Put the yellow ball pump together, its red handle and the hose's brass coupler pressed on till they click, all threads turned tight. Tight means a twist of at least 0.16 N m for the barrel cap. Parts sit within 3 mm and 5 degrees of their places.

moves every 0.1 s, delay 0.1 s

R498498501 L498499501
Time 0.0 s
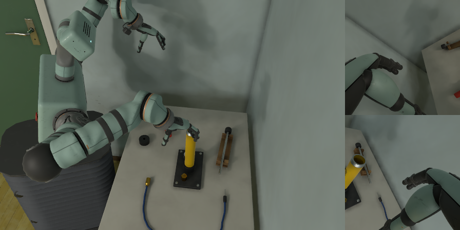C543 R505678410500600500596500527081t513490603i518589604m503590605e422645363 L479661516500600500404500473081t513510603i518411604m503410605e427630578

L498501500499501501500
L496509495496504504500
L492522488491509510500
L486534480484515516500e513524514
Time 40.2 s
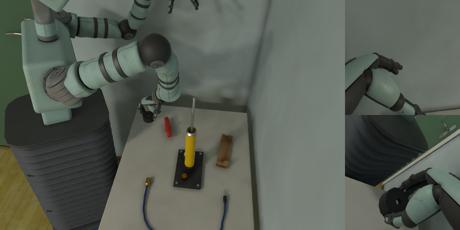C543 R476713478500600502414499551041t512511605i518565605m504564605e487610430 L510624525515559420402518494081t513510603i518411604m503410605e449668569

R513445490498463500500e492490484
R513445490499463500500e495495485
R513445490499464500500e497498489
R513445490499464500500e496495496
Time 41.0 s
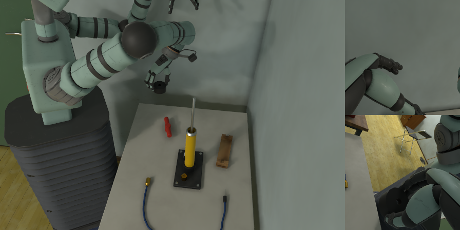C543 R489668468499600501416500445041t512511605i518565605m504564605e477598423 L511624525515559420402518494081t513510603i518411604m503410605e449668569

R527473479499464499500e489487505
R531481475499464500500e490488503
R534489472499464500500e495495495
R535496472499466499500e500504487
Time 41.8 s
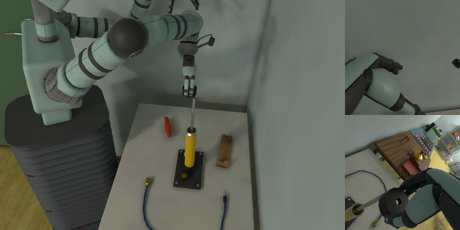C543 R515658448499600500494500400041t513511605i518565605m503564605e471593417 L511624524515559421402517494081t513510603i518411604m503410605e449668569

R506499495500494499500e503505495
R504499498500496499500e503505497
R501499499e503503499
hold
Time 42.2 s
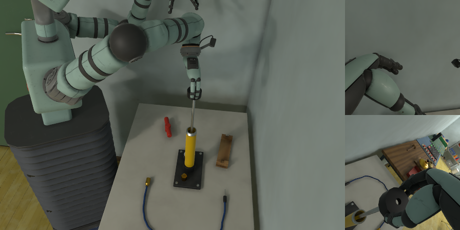C543 R518658446500600500503500400041t514511604i518565605m503564605e472594414 L510623525515559420402518494081t513510603i518411604m503410605e449668569

hold
hold
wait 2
R499501500
R499505500
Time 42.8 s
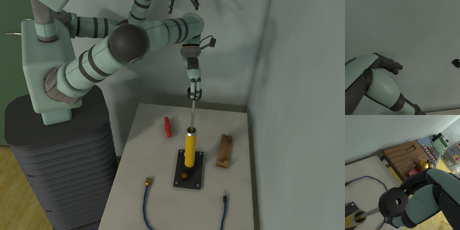C543 R518658445500600500503500400041t514511604i518565605m503564605e472595414 L511624525515559420402518494081t513510603i518411604m503410605e449668569

R498507500
R498507500
R498508500t500520496
R498509500
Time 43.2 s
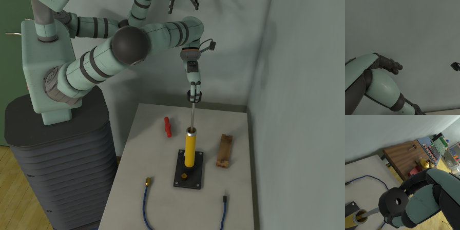C543 R518662445500600500503500400041t514511604i518565605m503564605e473596413 L511624525515559420402517494081t513510603i518411604m503410605e449668569

R499508500
R499507500
R498507500
R498506500
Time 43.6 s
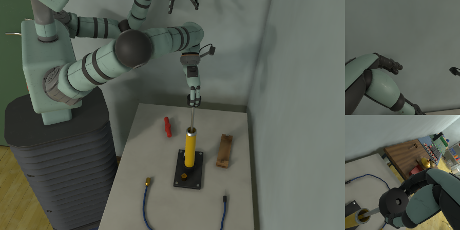C543 R518666445500600500503500400041t512511604i518565605m503564605e475598413 L511624525515559420402518494081t513510603i518411604m503410605e449668569

R499505500
R499503500
R498501501
hold
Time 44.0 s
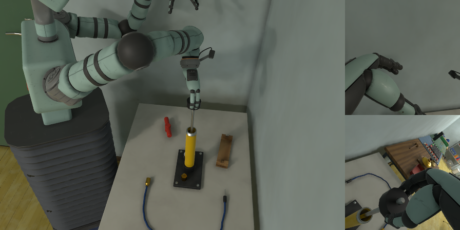C543 R518669445500600500503500400041t512511604i518565605m503564605e476600413 L511624525515559420402518494081t513510603i518411604m503410605e449668569

hold
R499498500
R499499500
R498506500
R498513500
R499518499t502520496i498487497
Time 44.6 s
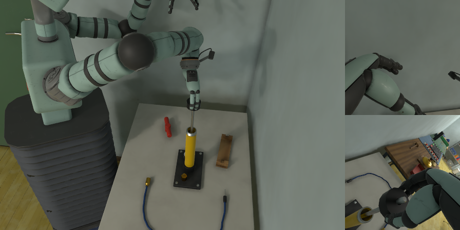C543 R518671445500600500503500400041t512511604i518565605m503564605e477601413 L510623525515559420402518494081t513510603i518411604m503410605e449668569

R499520499
R498521499
R498522499
R498522499
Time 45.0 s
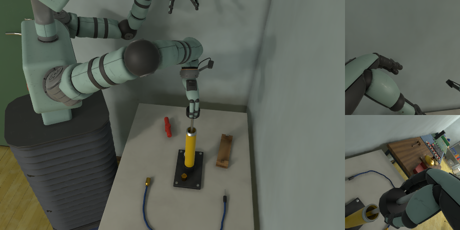C543 R518680445500600500503500400041t513511604i517565605m503564605e480605413 L511624525515559420402517494081t513510603i518411604m503410605e449668569

R498521500
R499524499
R500525498t503521497i500489499
R501522497
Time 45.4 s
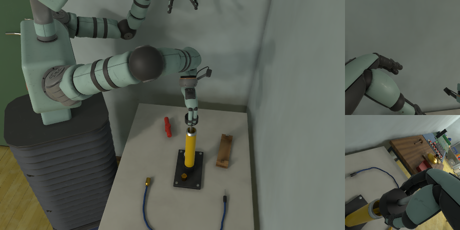C543 R517689445500600500503500400041t512510604i517564605m503563605e483610413 L510623525515559420402518494081t513510603i518411604m503410605e448668569

R500517497
R499513498
R499509499t504522496
hold
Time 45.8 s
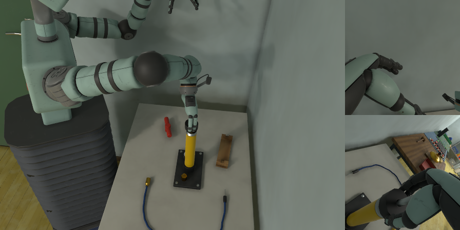C543 R517696444500600500503500400041t511510604i517564605m503563605e485614414 L510624525515559420402517494081t513510603i518411604m503410605e449668569

hold
hold
R501504498
R501507496
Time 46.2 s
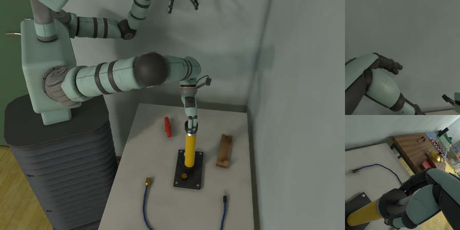C543 R517697444500600500503500400041t512510604i517564605m503563605e485615414 L510623525515559420402518494081t513510603i518411604m503410605e449668569

R501508497
R500509498
R500508498
R500506498499501499500
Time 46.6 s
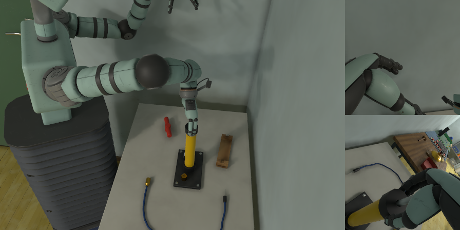C543 R517700444499600500503500400041t512510604i517564605m503563605e486616414 L510623525515559420402518494081t513510603i518411604m503410605e449668569

R499504499499509499500t504521497i500491498m501496499
R499504499499520500500
R498504499498532500500
R498503499498541500500
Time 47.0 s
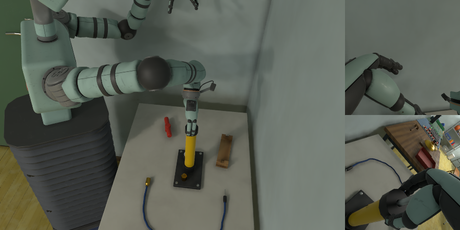C543 R518700444499600501488501401041t511510604i518564605m503563605e487618414 L510623525515559420402518494081t513510603i518411604m503410605e449668569

R498503499499545500500
R497503499498546499500t506522497i499489498m500494499
R497503499498546500500
R497504500499546500500
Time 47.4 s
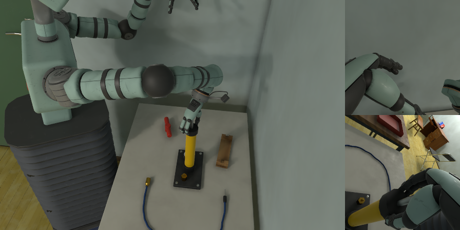C543 R517701444500600501430501429041t511510604i518564605m504563605e489624414 L510624525515559420402518494081t513510603i518411604m503410605e449668569

R497504500499546500500
R497504500498546501500t502522496
R498504500498546501500
R498503501499546501500
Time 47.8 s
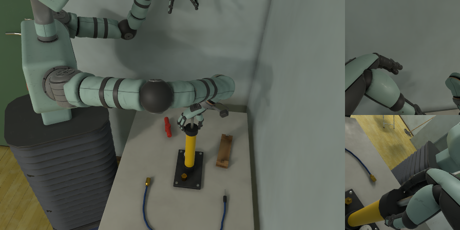C543 R517701444501600501400501499041t510509604i517563605m503562605e488630406 L510623525515559420402518494081t513510603i518411604m503410605e449668569

R498503501500546502500
R498503501500546502500t506522496
R498504501500546502500
R499503501500546502500
